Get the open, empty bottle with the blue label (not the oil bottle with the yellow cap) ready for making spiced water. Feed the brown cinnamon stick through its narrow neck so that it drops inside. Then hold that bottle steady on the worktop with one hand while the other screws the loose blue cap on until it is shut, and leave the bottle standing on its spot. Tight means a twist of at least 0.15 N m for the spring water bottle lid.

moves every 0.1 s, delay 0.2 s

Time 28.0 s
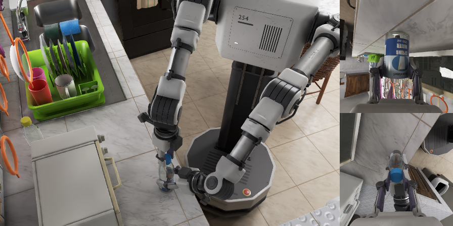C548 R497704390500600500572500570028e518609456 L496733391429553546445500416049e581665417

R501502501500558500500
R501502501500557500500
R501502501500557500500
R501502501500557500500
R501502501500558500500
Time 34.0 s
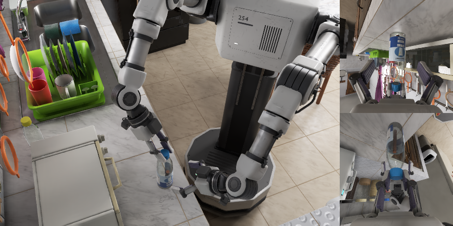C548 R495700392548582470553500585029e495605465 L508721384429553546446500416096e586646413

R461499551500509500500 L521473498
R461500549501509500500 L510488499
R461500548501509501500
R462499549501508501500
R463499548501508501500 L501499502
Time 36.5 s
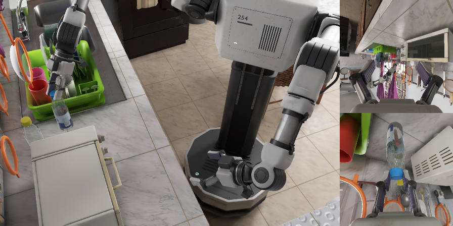C548 R395698456462582458574499433029e444616544 L522703381429553546445500416096e594628412

R468498504501548501500
R476503503500538502500
R486510502500523502500
R494514503500510501500
R499512503
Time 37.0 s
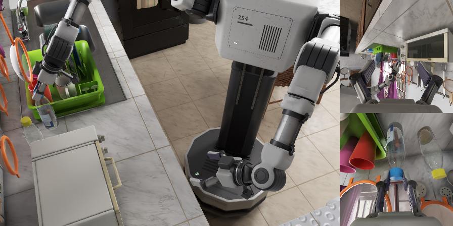C548 R380699457443582493512500401029e450610517 L522704381429553546446500416096e594628412

R501507502
R502502501
hold
hold
hold
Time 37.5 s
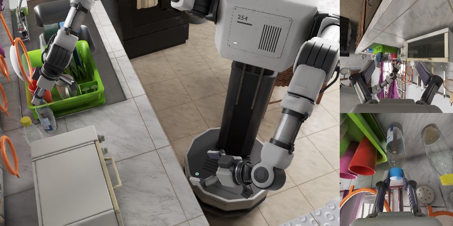C548 R379705458443582496507500400029e449614512 L522703381429553546445500416096e594627412

hold
hold
R503497502
hold
R503497502
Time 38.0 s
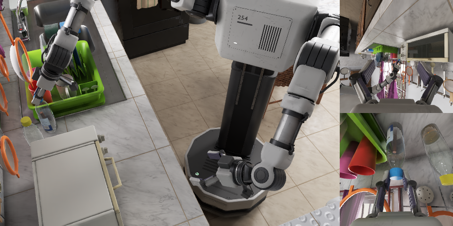C548 R379704458443582496507500400029e449614512 L522703381429553546445500416096e594628412

hold
hold
hold
R502498501500500501515
hold
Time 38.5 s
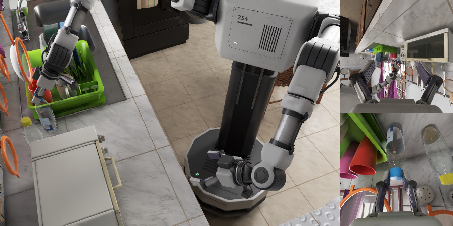C548 R379704458443582496507500400029e449613513 L522703381429553546445500416096e594628412

hold
hold
R508496502
R520492503
R533484504500500500513
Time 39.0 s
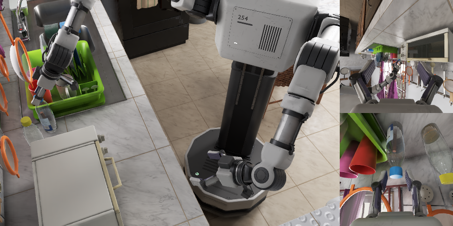C548 R379704458442582496507500400044e449613512 L522703381429553546445500416096e594628412

R542475504
R547466504500500500539
R548459504
R543460504500501499528
R533468504
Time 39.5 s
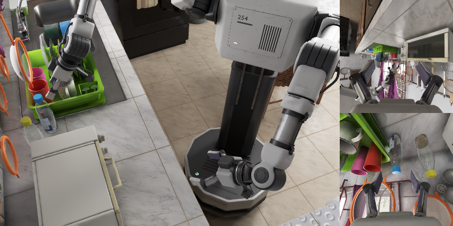C548 R395695459442581496507500400068e453603520 L522703381429553546445500416096e594628412

R522479503
R510490502
hold
R501499501
hold
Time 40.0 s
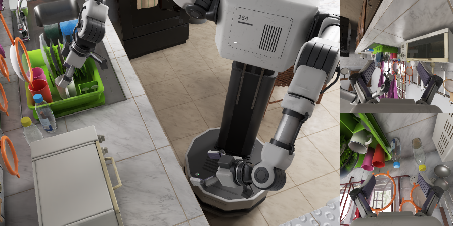C548 R409681460443582496506500400096e460593526 L522703381429553546445500416096e593628412

hold
hold
R502499500
R502499500
R502499500
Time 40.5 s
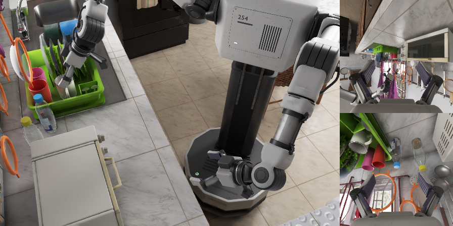C548 R409681460443582496506500400096e460593525 L522703381429553546445500416096e593628412

hold
hold
hold
hold
hold
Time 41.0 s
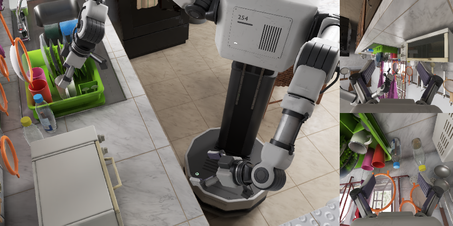C548 R409682460443582496506500400096e460593525 L522703381429553546445500416096e593628412

hold
hold
hold
hold
hold
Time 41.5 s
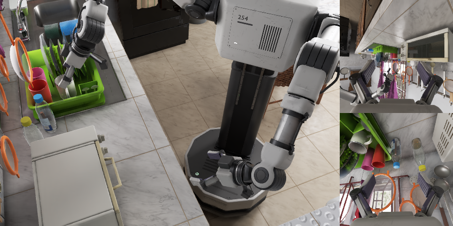C548 R409682460443582496506500400096e460593525 L522703381429553546445500416096e593628412

hold
hold
hold
hold
hold
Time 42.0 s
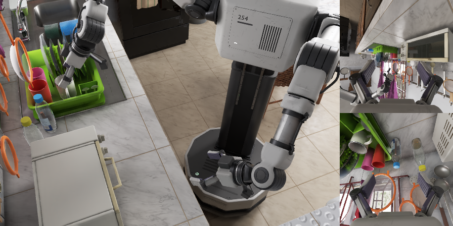C548 R409682460443582496506500400096e460593525 L522703381429553546445500416096e593628412

hold
hold
hold
hold
hold
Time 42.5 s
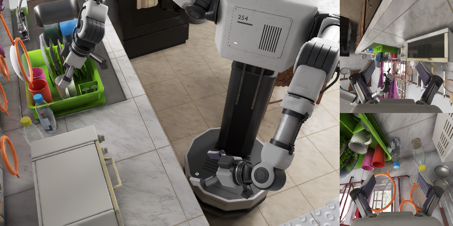C548 R409682460443582496506500400096e460593525 L522703381429553546445500416096e593628412

done
